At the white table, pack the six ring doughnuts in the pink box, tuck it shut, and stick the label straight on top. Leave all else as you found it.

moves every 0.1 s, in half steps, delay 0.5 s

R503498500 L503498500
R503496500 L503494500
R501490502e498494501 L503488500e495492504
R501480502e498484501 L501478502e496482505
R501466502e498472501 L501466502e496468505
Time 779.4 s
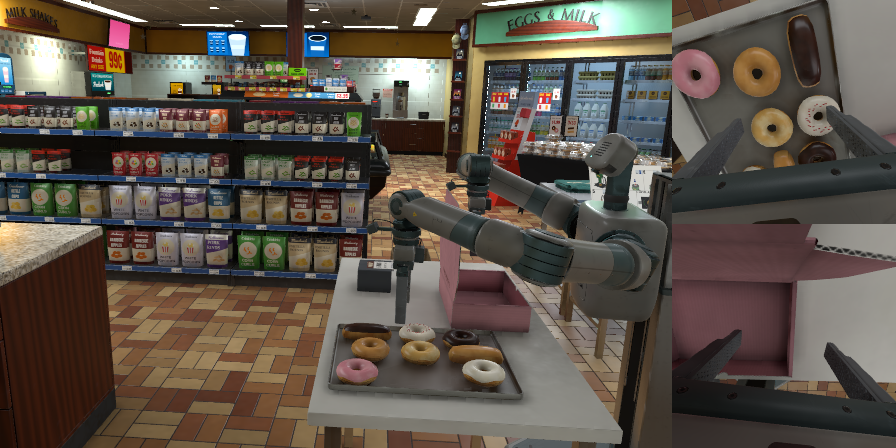C513 R614617683500600500519500598128e632562765 L545628575500600500519500598128e605573515

R504456502e500462500 L504456502e496458505
R503444500e500452500 L504444502e496452505
R503438500e500446500 L504436502e496446505
R503434500e500444500 L503432500e496444505
R501438502e500446500 L501436502e496444505
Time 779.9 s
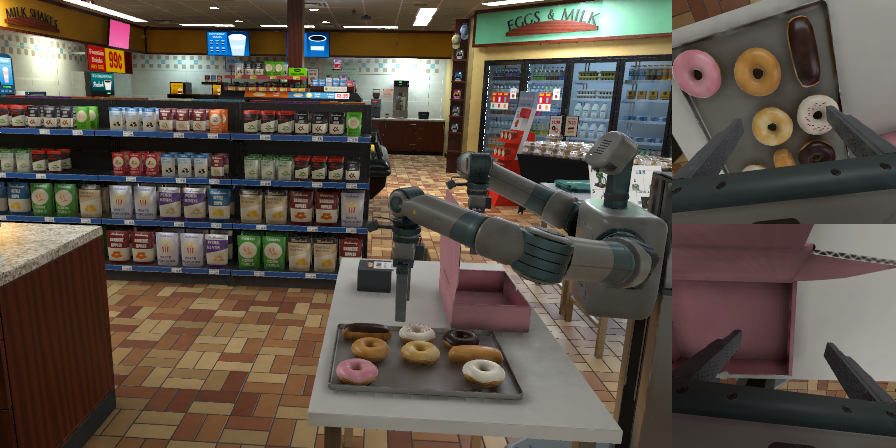C513 R614615683500600500519500598128e632559765 L545625575500600500519500598128e605570515

R501446502e498450501 L501444502e496448505
R501448502e498452501 L501446502e495448504
R504446502e498450501 L503446500e497448502
R504442502e498448501 L503442500e497446502
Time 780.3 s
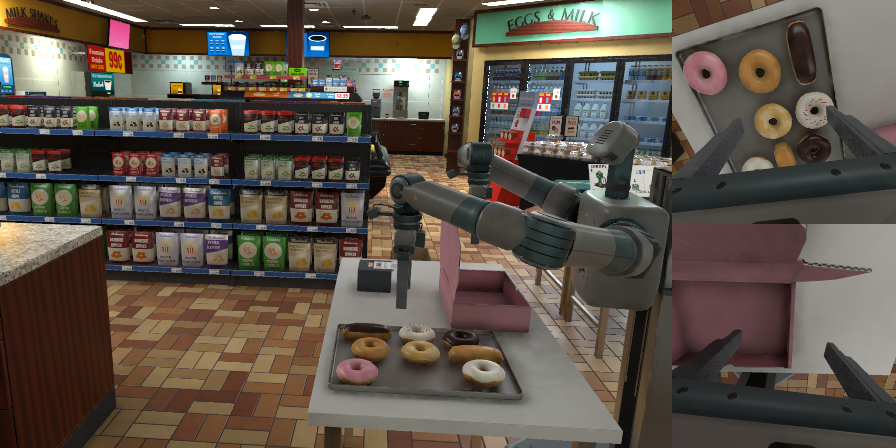C513 R614605683500600500519500598128e632550765 L545615575500600500519500598128e605562515

R504440502e498446501 L503440500e498444504
R503444500e498448501 L504442502e496444505
R503446500e497450500 L502444503e496446505
R503446500e497450500 L502444503e496446505
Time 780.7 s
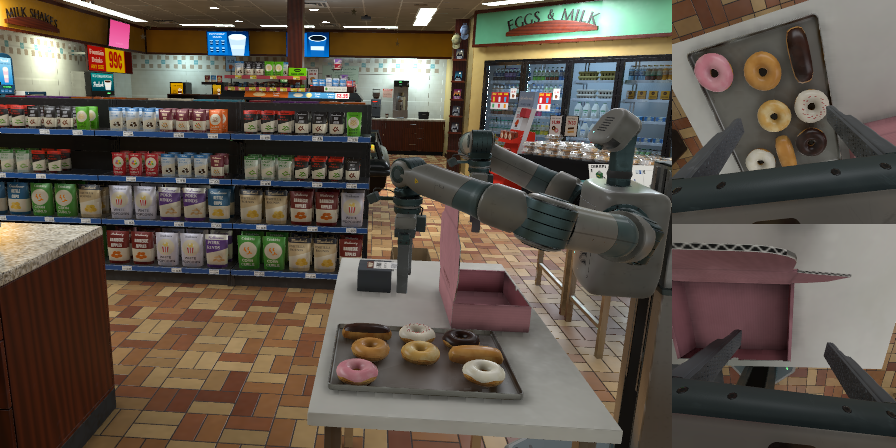C513 R614596683500600500519500598128e632541765 L545606575500600500519500598128e605553516

R503446500e498450501 L501444502e495448504
R501442502e498448501 L503442500e495446504
R501442502e498446501 L503440500e497444502
R502438503e500444500 L503436500e496442505
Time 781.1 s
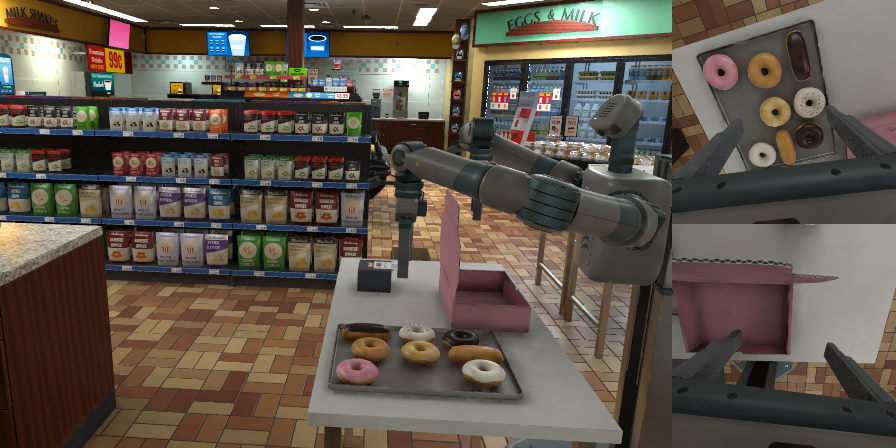C513 R614587683500600500519500598128e632532765 L545597575500600500519500598128e605544515

R504442502e500448500 L503442500e496444505
R504446502e500452500 L504446502e496450505
R503452500e497456500 L504452502e495454504
R503450500e497454500 L502448503e495450504
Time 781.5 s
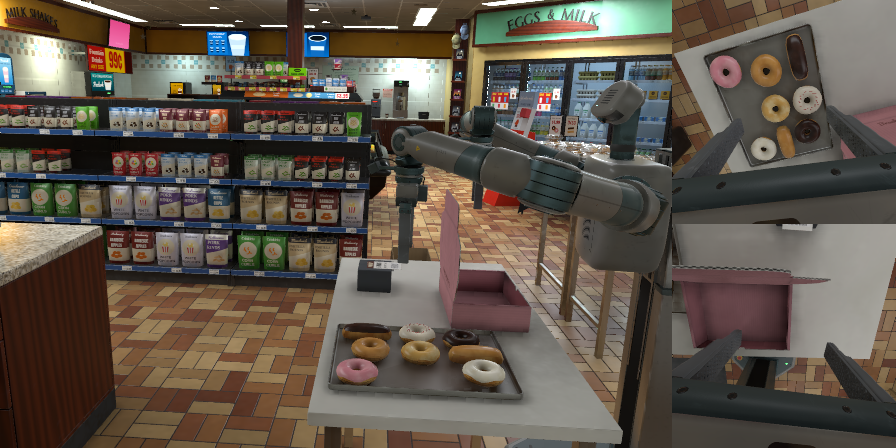C513 R614578683500600500519500598128e632523765 L545588575500600500519500598128e605535515

R503448500e497450500 L501446502e495448504
R503442500e498446501 L503440500e496444505
R504442502e498448501 L503442500e496446505
R504444502e498448501 L503442500e496446505
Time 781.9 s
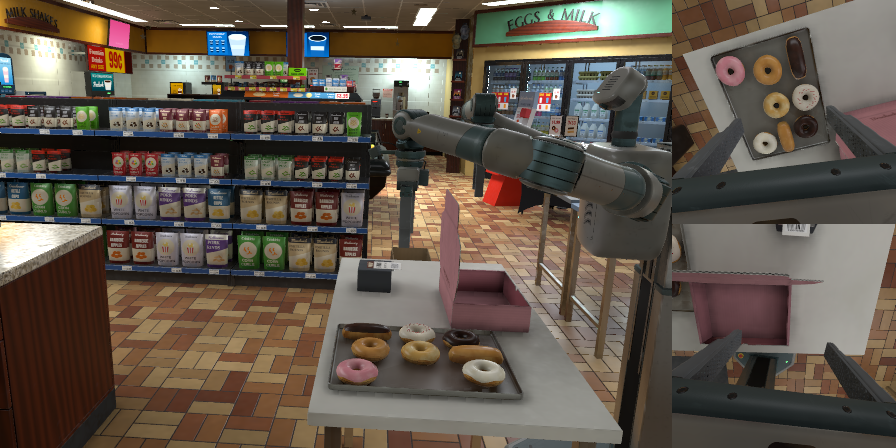C513 R614569683500600500519500598128e632514765 L545579575500600500519500598128e605526515

R502450503e498452501 L504448502e495448504
R501458502e497456502 L504456502e495452504
R501468502e497468502 L504468502e497464502
hold
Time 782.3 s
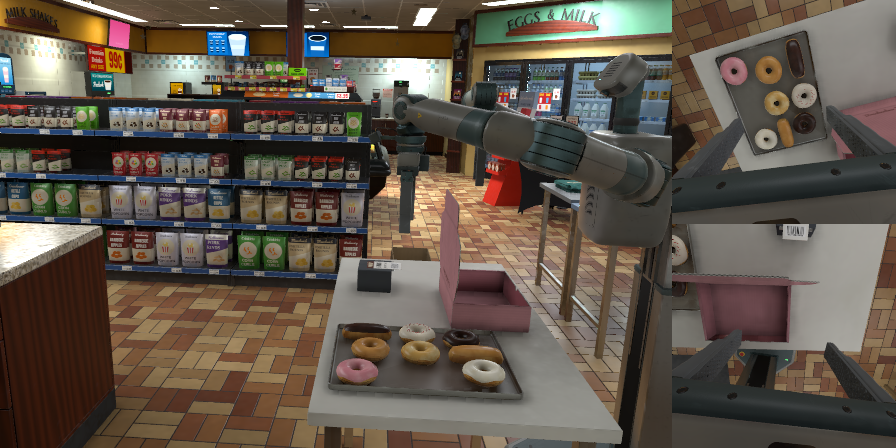C513 R614560683500600500519500598128e632505765 L545570575500600500519500598128e605517515

hold
hold
hold
B494500507
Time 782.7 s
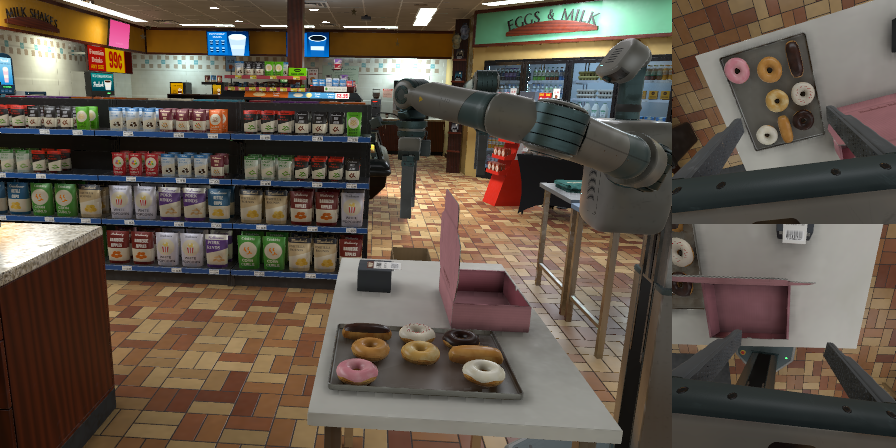C513 R614553683500600500519500598128e632498765 L545563575500600500519500598128e605509515

B480501521
B465501537
L515490494 B458502544
B462502540
R504496499 B476501525
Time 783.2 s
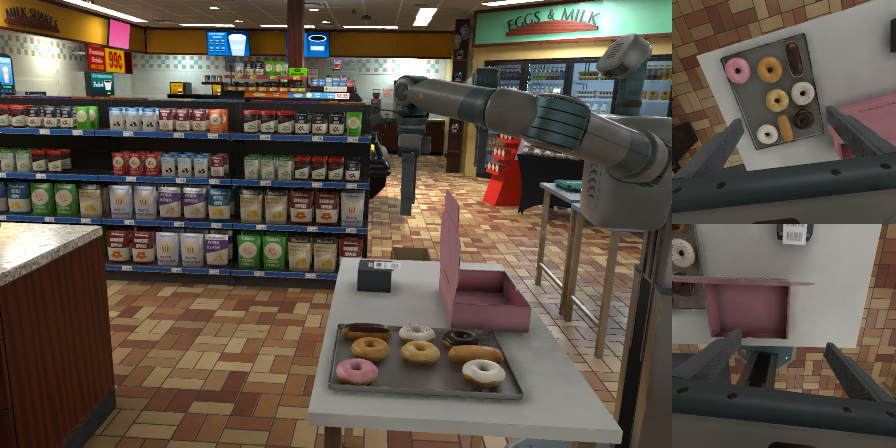C513 R614552683500600500519500598128e632497764 L545563574500600500519500598128e606508514

hold
hold
hold
hold
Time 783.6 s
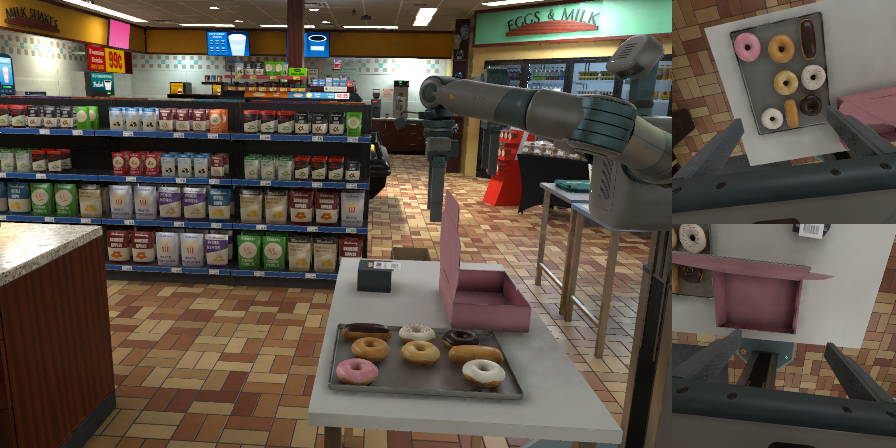C513 R624552669500600500509500600128e633496751 L567562554500600500509500600128e636508499

hold
hold
hold
hold
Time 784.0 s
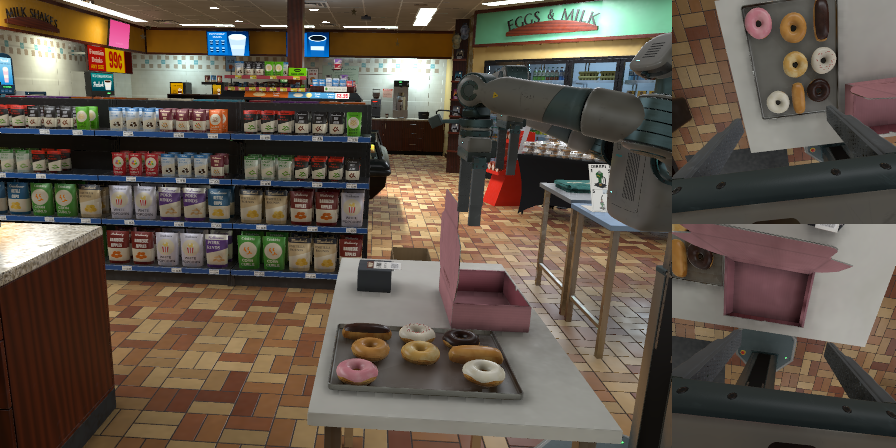C513 R626552667500600500506500600128e633497750 L572563550500600500506500600128e639508499

hold
hold
hold
hold
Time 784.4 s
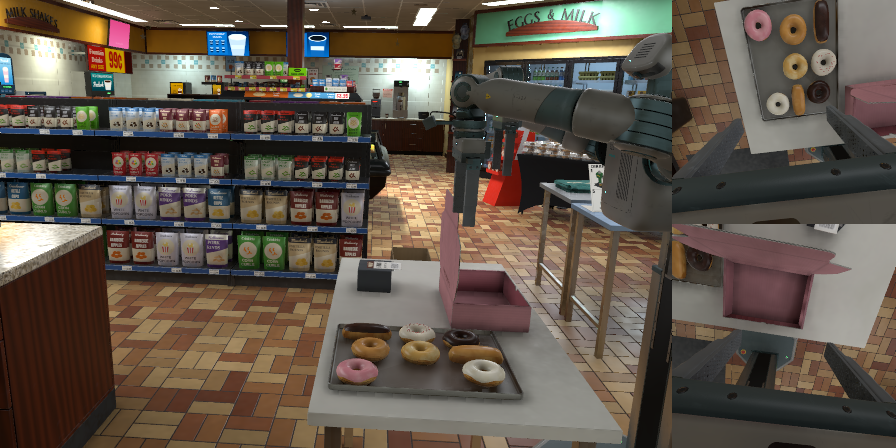C513 R627551665500600500506500600128e633496749 L573562549500600500506500600128e640508498

hold
R503500528 L488520507501506502500
R500502557 L471548514502512506496
R498502598 L449584522503520510500
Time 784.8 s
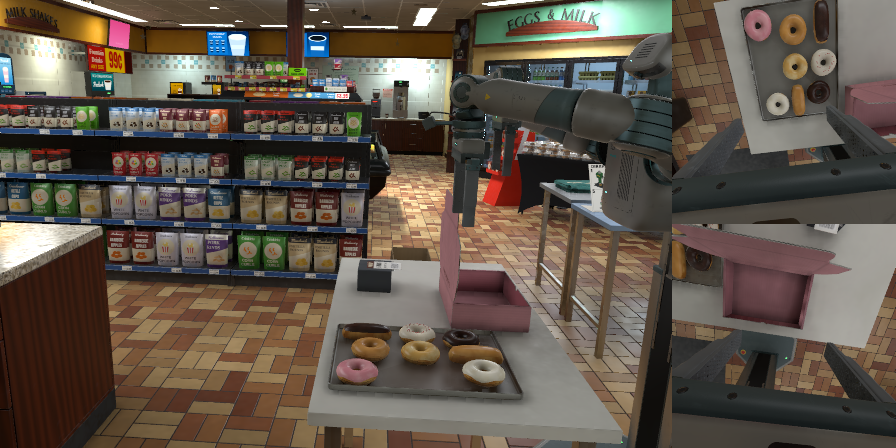C513 R626552666500600500506500600128e633497749 L572563550500600500506500600128e640508498

R498502626e569534605 L437604529505526514496
R501502643e585542616 L428620530505530514500
R502504649e595542614 L425626530506530515500
R502504652e601546607 L422628529505530516500
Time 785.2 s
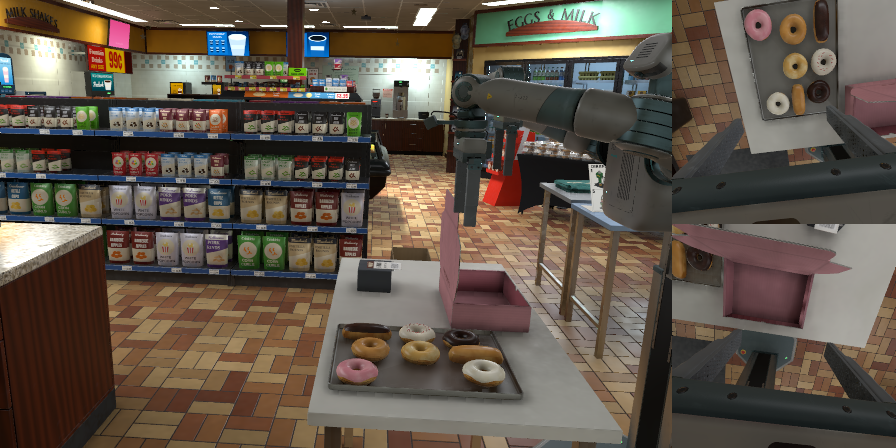C513 R627552667500600500506500600128e635498752 L572564549500600501508499600128e639509499

R502504652e606542598 L422630529506530518495
R500502649 L421630531506532518500
R501502643 L422630532506532518497e462574543
R501502620 L421630531506532518500e461576548
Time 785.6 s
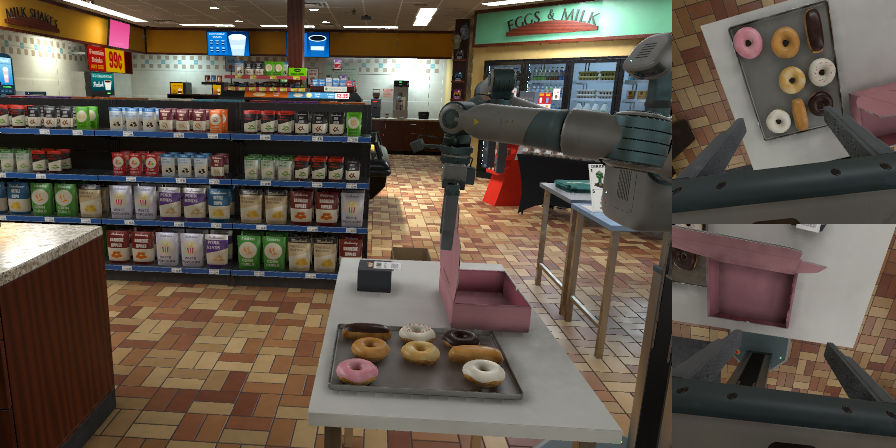C513 R626553687500600500506500600128e648504770 L561581554494600504522498598120e634518502

R501502593 L421630531506532518497e460576554
R501500556 L422628529506532518500e465580558
L426622527506530518500e464582563
L438602523506524515500
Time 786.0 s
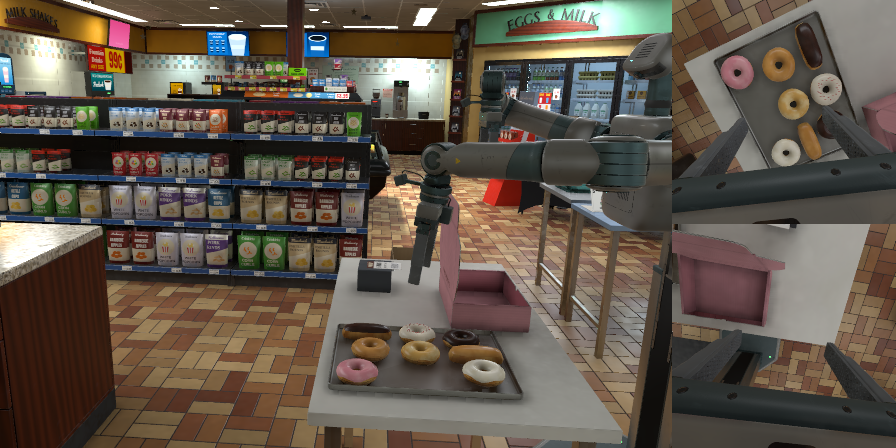C513 R626553711500600499506501600128e666511786 L548603559487599509539497592112e628529507

L453580517504518512500
L471546511501512509500
L486520505
hold
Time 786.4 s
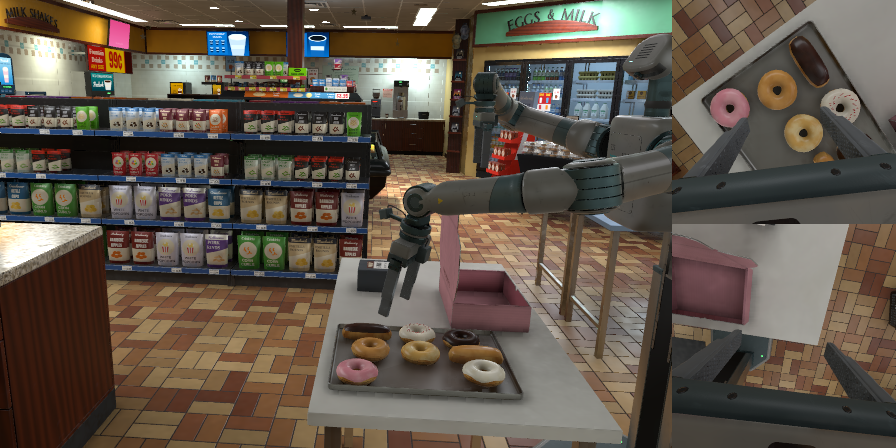C513 R626554726500600499506501600128e674514791 L535624564481597515555498583109e622542516

L502498499501500502500
hold
hold
hold
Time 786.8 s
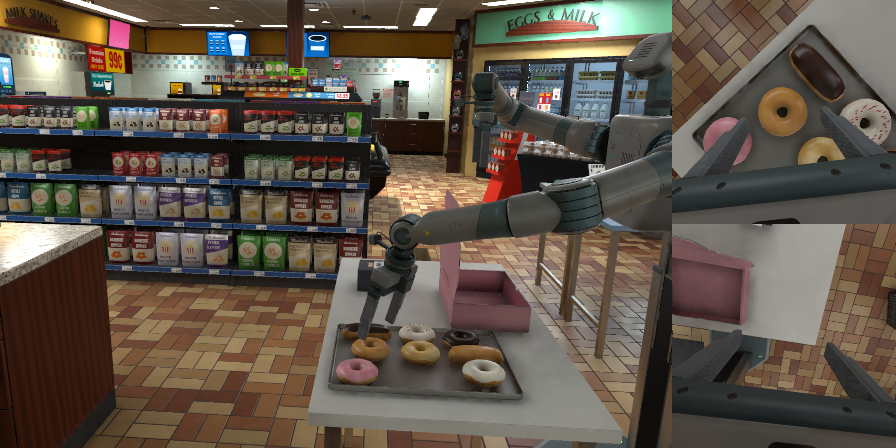C513 R626554727500600500506500600128e674514791 L528637567477595519564500577109e619549522

hold
R504496499 L503496500
hold
hold
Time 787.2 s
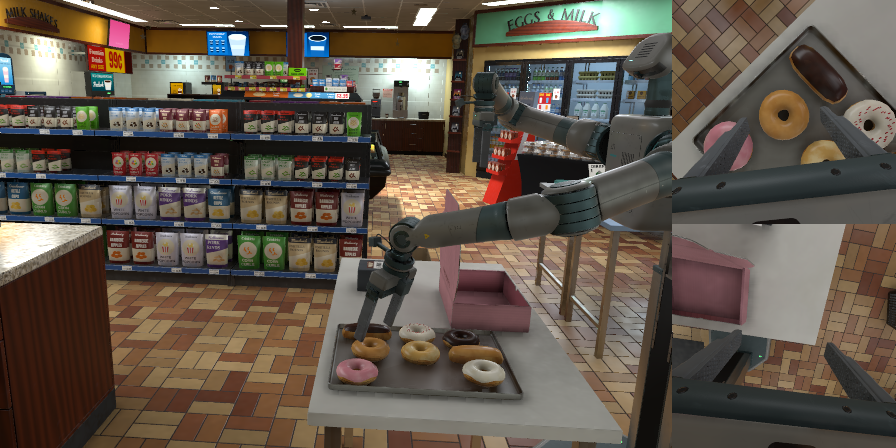C513 R626554727500600500506500600128e674514791 L527637567476595520564500577109e619550522

R503498498 L503496500
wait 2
L500526497
L496556495500500500497
L496578495
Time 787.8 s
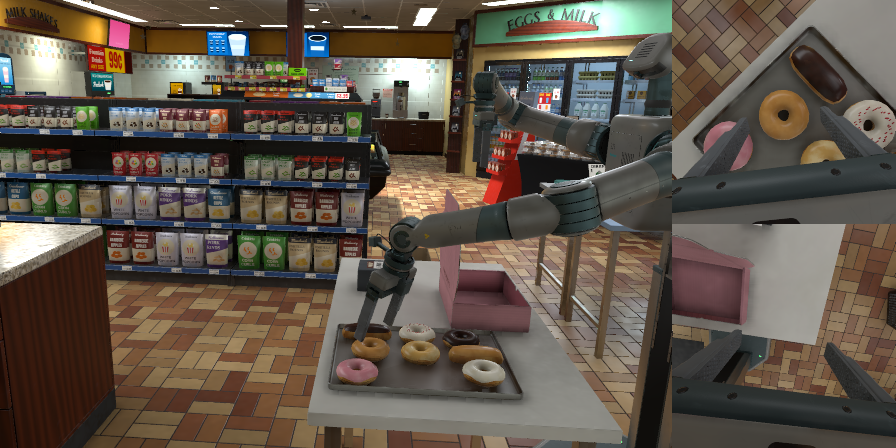C513 R626553727500600500506500600128e674514791 L527637567476595520564500577109e619549522

L498580497
L500554500
L502528499
hold
hold
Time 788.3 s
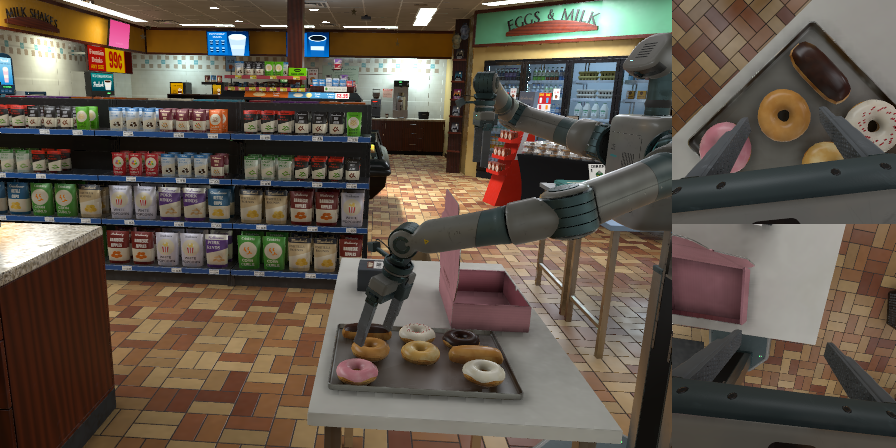C513 R626554727500600500506500600128e674514791 L527644567477595520564500577106e619554525

L503498500
L503498500500500500474
hold
hold
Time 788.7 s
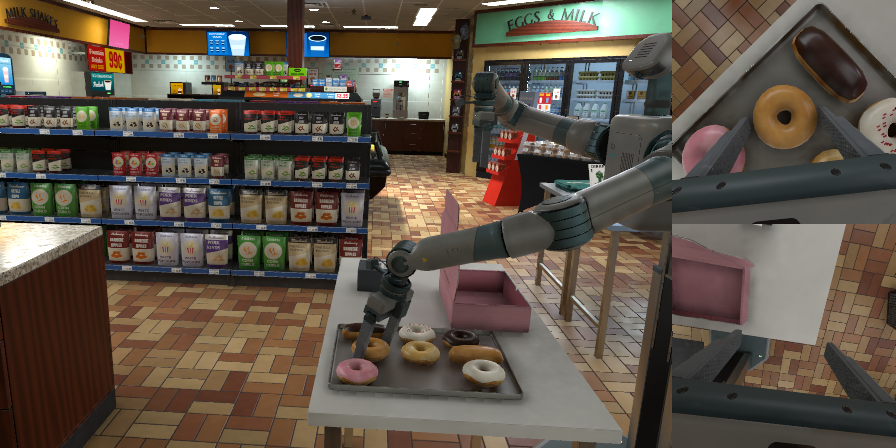C513 R626554727500600500506500600128e674514791 L526651567476595520564500577106e619558527

L503498500500500500497
hold
hold
hold
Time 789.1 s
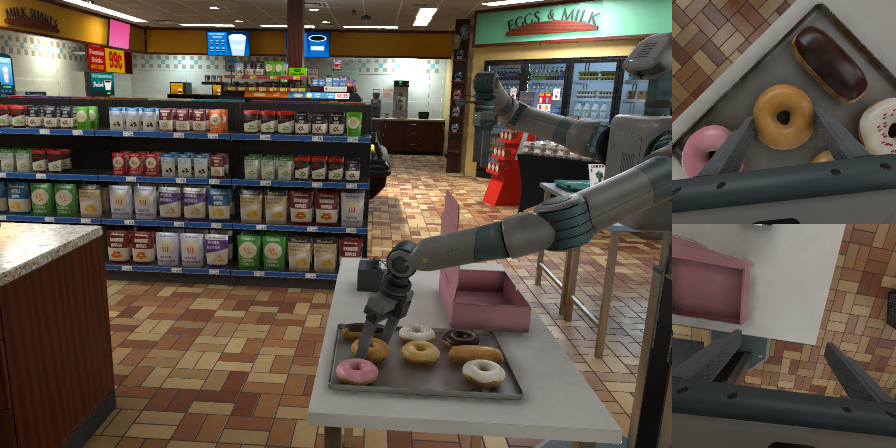C513 R626554727500600500506500600128e674514791 L526651567476595520564500577081e619558527

hold
hold
hold
hold
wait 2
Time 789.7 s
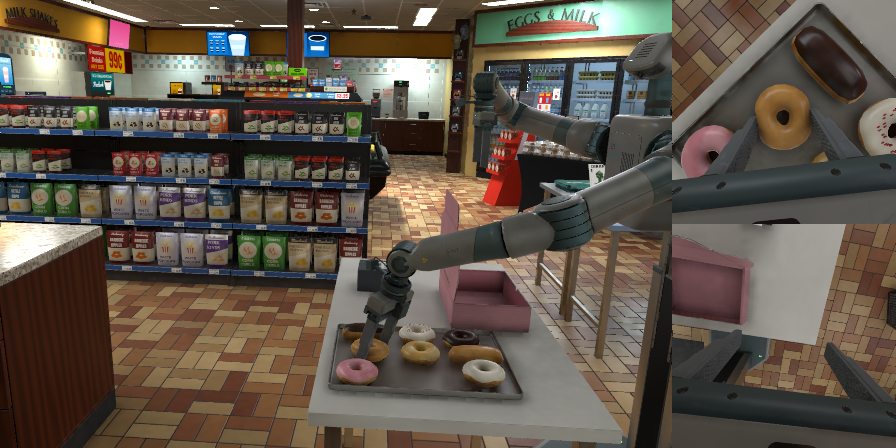C513 R626554727500600500506500600128e674514791 L526651567477595520564500577078e619558527

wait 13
L503492498
L503468498e496478495
L504438499
L508408501
L518394504
L540402511
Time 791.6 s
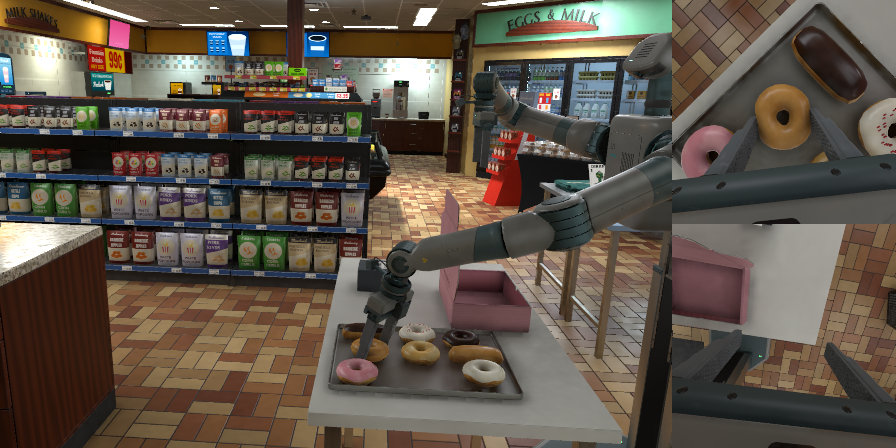C513 R626554727500600500506500600128e674514791 L526651567477595520564500577078e619558527

L566422519
L601452530500502500500e537462436
L629472537e549466427
L649486545500504500500
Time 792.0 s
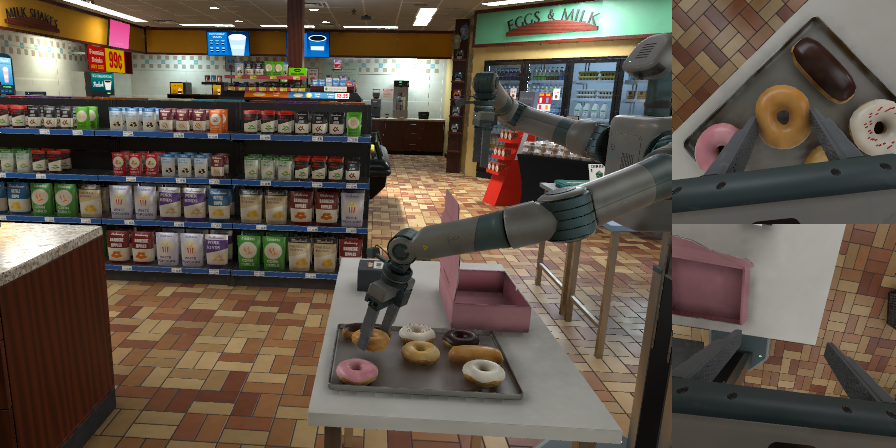C513 R626554727500600500506500600128e674514791 L527639567476595520564500577078e619551522

L659490548502504499500
L663492550
L663492550502504499500
L663492550e537498463
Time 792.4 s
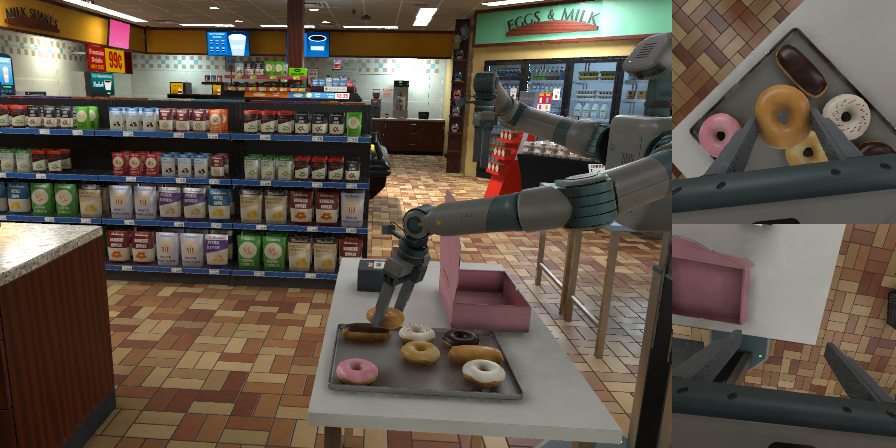C513 R626553726500600500506500600128e674514791 L540629571476595519564501577078e625543511

L662494553500504497500e529500472
L656494562500504497500e513504488
L650494574500504497500e495510506
L637496593500504497500
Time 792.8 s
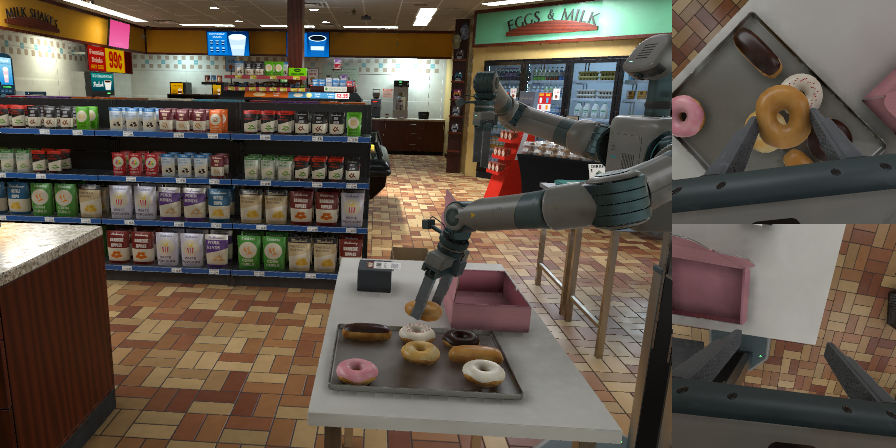C513 R626553726500600500506500600128e674514791 L566628579475595520565501576078e634541501

L623496611500504497500
L597498630502506499500
L573498645
L544500656502504499500e402532644
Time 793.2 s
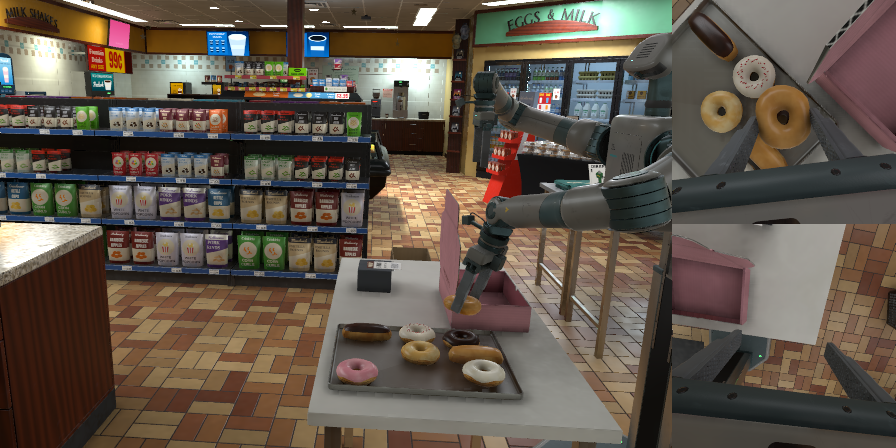C513 R626553726500600500506500600128e674514791 L591627588476595520567501574078e637542497

L522498662502504499500e405526658
L501500665e414516667
L487500663500504500500e428516666
L479502661500504500500e443516666
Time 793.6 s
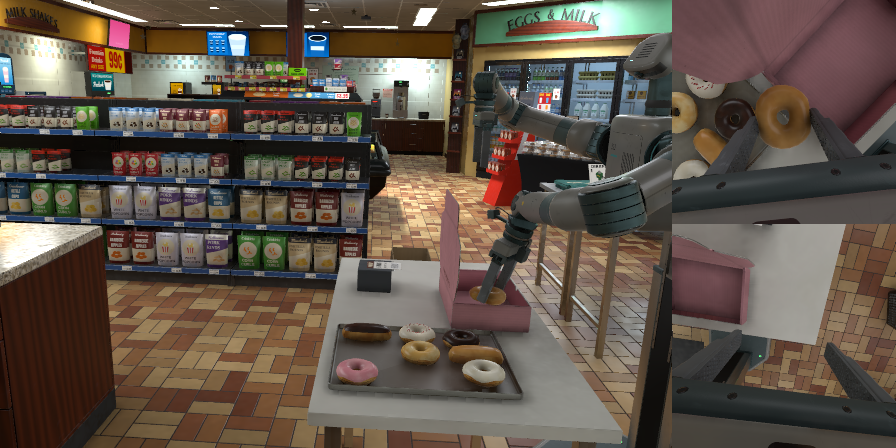C513 R626554726500600500506500600128e674514791 L609627607477595521569501573078e627547510

L473500660e456514661
L472500659e467510655
L473500653501504502500
L478502630
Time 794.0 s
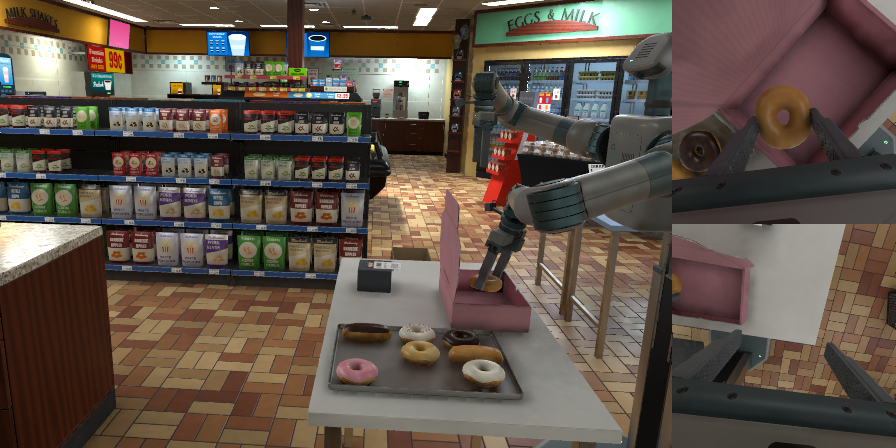C513 R626554727500600500506500600128e674514791 L611627634478595521570500572078e612551537

L483500602
L489498560
hold
hold
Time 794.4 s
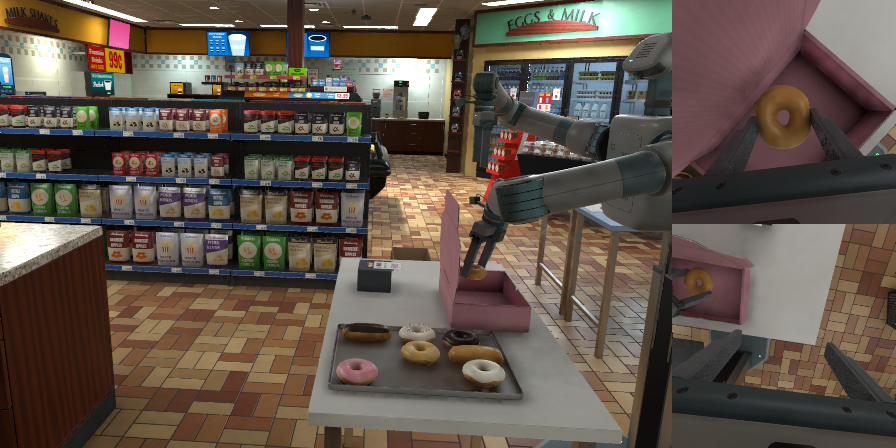C513 R626554727500600500506500600128e674514791 L606628660479595521571500570078e606552563

hold
hold
hold
hold
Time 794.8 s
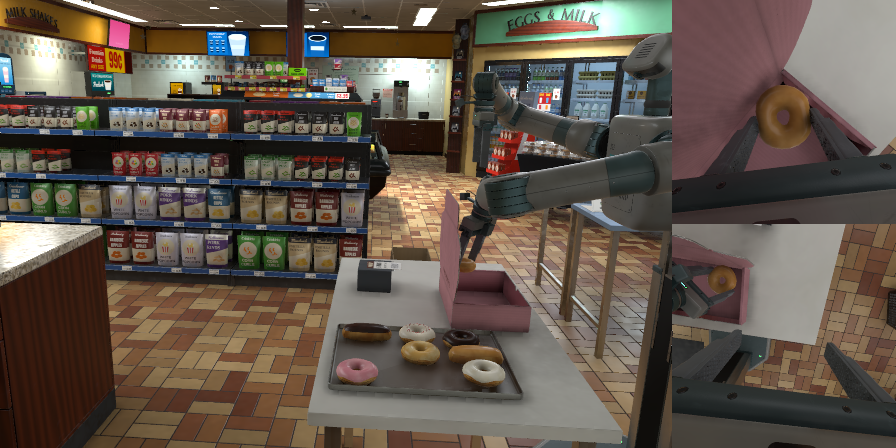C513 R626554727500600500506500600128e674514791 L604628674479595521572501570078e606553576

hold
L500498497
hold
L500498497
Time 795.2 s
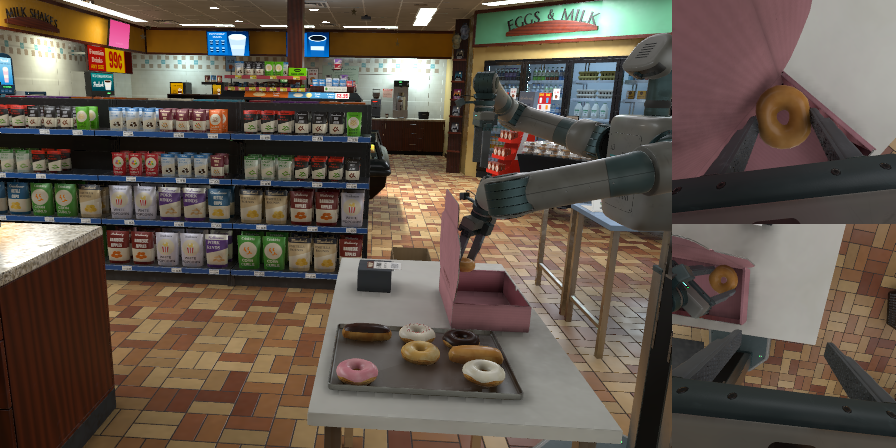C513 R626554727500600500506500600128e674514791 L604628674478595522572501570078e606553576

L502498496
hold
hold
hold
hold
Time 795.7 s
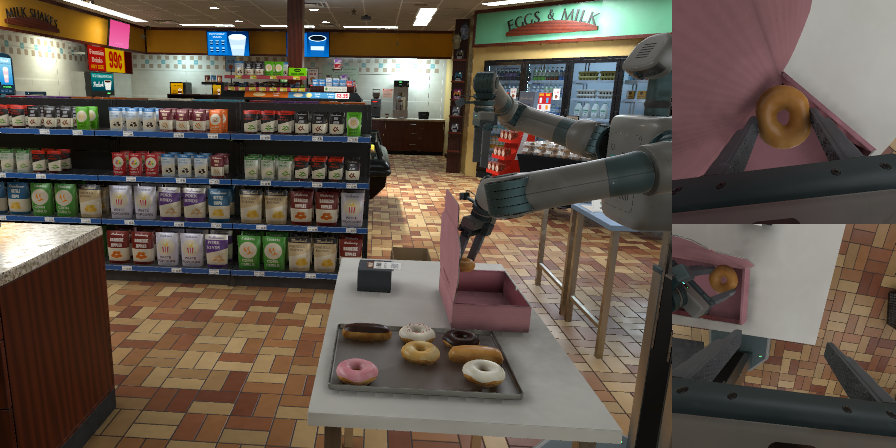C513 R626554727500600500506500600128e674514791 L604628674478595522572501570078e606553576

hold
hold
hold
hold
hold
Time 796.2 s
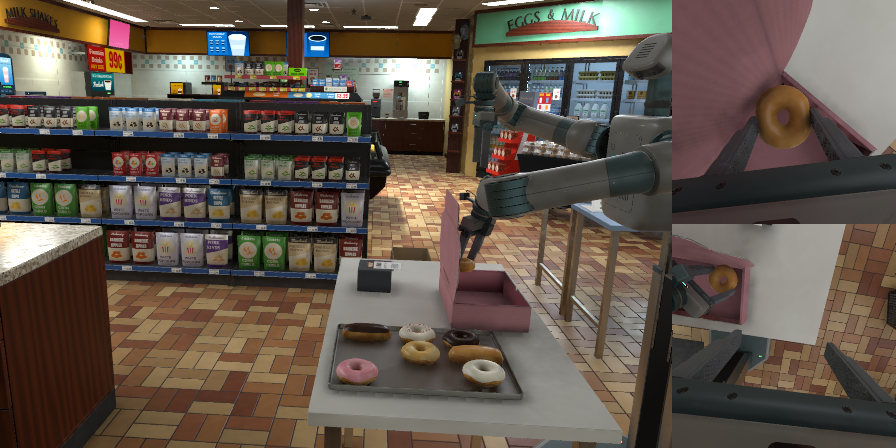C513 R626554727500600500506500600128e674514791 L604628674478595522572501570078e606554575

hold
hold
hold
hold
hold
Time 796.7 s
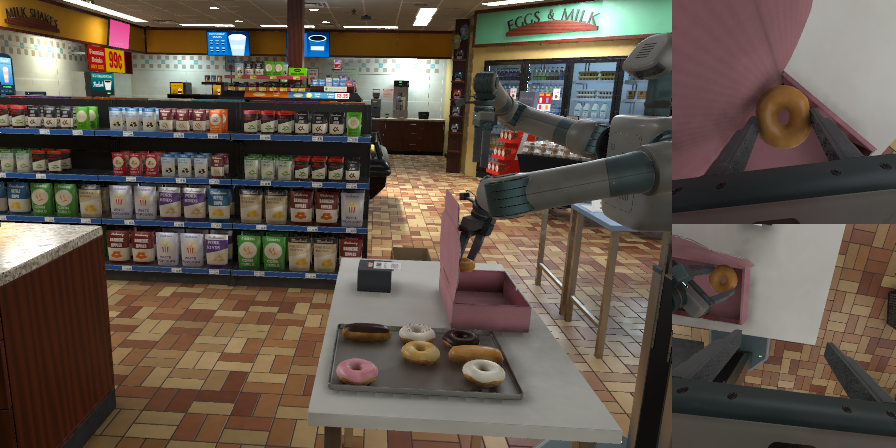C513 R626554727500600500506500600128e674514791 L604628674478595522572501570078e606554575

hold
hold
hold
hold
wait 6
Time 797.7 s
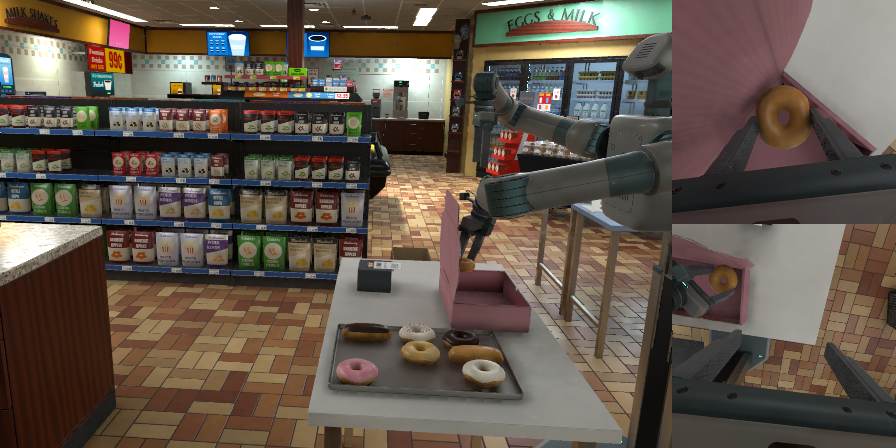C513 R626554727500600500506500600128e674514791 L604628674478595522572501570078e606554575

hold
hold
L502528499
L500562497
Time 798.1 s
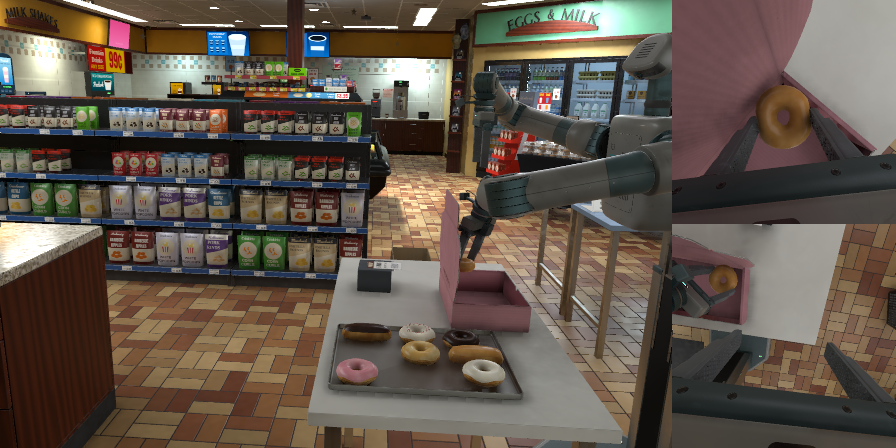C513 R626554727500600500506500600128e674514791 L604628674478595522572501570078e606554575

L500594497e514558502
L500604497e517562503
L500594497e516556505
L503574498e515546504
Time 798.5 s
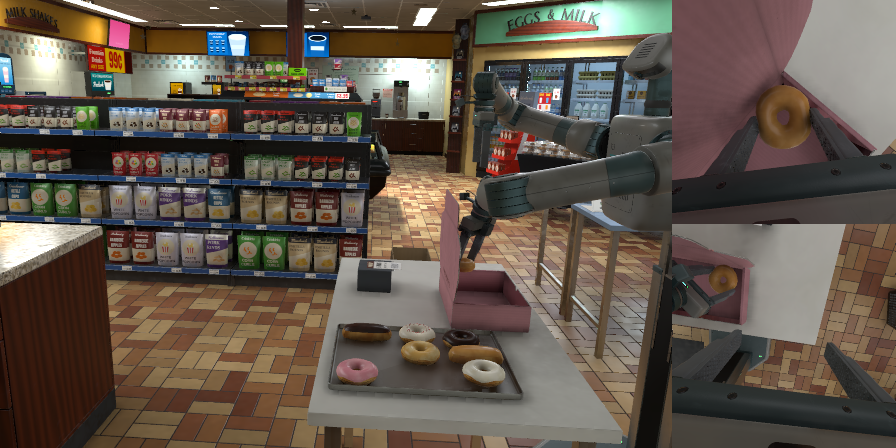C513 R626554727500600500506500600128e674514791 L604628674478595522572501570078e606554575

L503544498
L503520498502500499518
hold
hold
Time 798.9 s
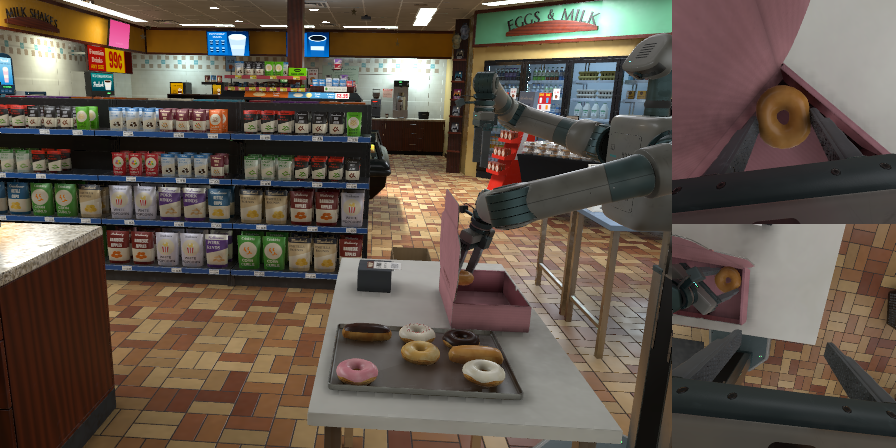C513 R626554727500600500506500600128e674514791 L603643674478595522572500570078e608563576

hold
hold
hold
hold
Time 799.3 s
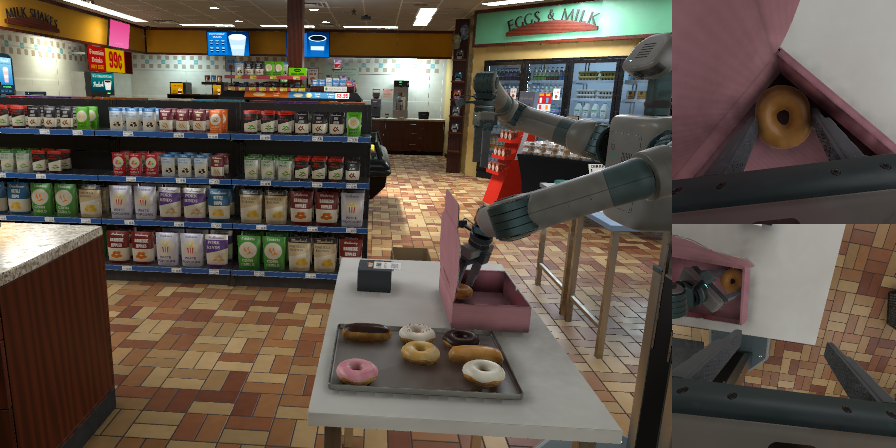C513 R626554727500600500506500600128e674514791 L604650674479595522572500570096e610567576

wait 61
L502492499
L502468499
L502436499
L500400497
L504378495e478422494
L504378482501498502500
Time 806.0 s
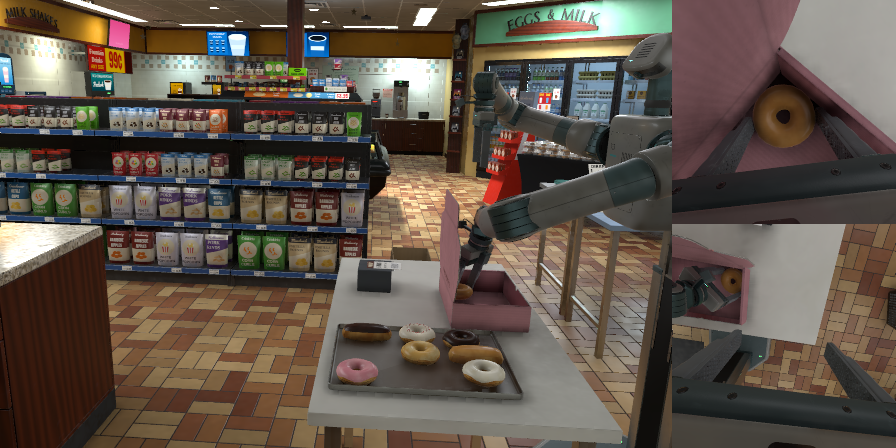C513 R626554727500600500506500600128e674514791 L604650674479595522572500570096e610567576

L506396464498496501503
L509428431500492500500
L511456403500490500500
L516480372500486500500
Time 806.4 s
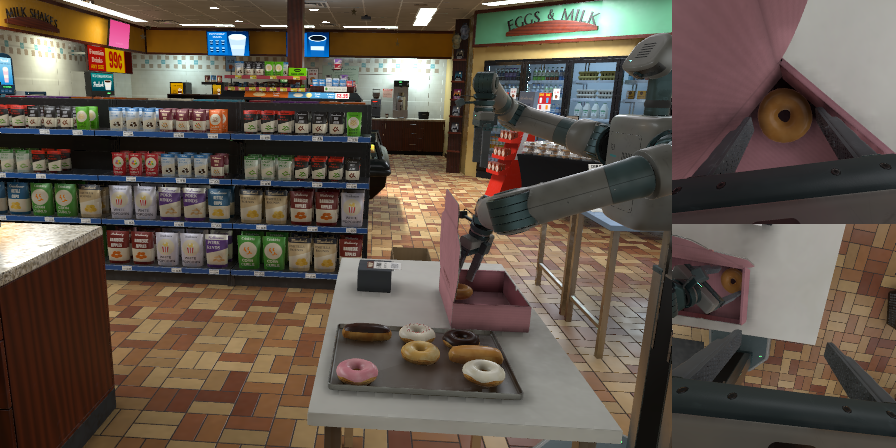C513 R626554727500600500506500600128e674514791 L603637673479595522572500570096e607560575

L519494353500484500503e522494370
L519500340500482500500e532494358
L520504334499482498500
L517504334499482498500
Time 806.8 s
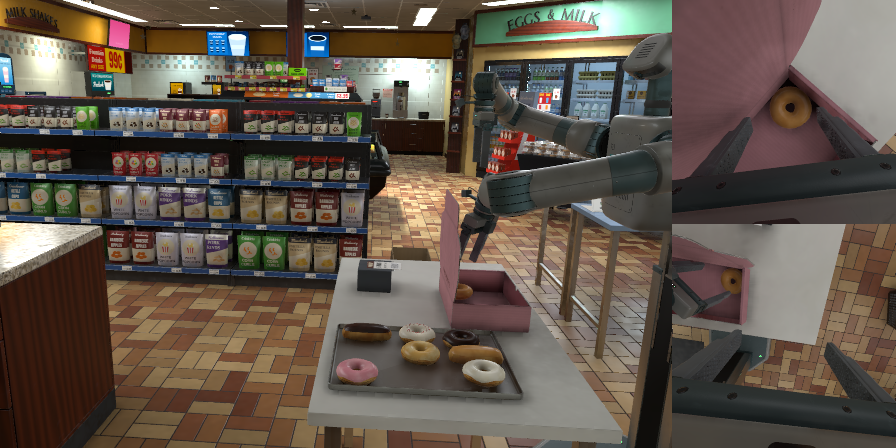C513 R626554727500600500506500600128e674514791 L604623665478595522569500572099e606551567

L510506334499482498503
L496508335499480498500e577488347
L481510335500478500500e586480353
L462510339498478501500e590480365
